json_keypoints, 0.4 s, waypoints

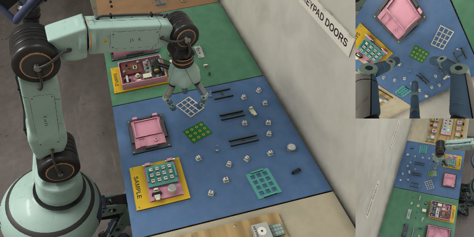R 392 44 162, 1 1 -100, 94 34 1, 71, tips 0 -44 146, 37 22 146, -37 22 146. Base. Camera 243 -714 936, 10 66 -74, 97 -22 -6
{"arm": {"points": [391.4, 42.4, 281.8, 349.5, 28.4, 161.4, 434.6, 59.2, 162.2], "thumb": [0.0, -43.6, 146.1], "index": [37.3, 21.6, 145.7], "middle": [-37.3, 21.6, 145.8]}, "base": [0.0, 0.0, 0.000]}

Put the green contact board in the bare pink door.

{"arm": {"points": [391.5, 43.1, 281.6, 349.5, 29.0, 161.2, 434.9, 59.9, 162.1], "thumb": [0.0, -44.0, 145.9], "index": [37.7, 21.7, 145.8], "middle": [-37.7, 21.7, 145.8]}, "base": [4.8, -7.8, -0.001]}
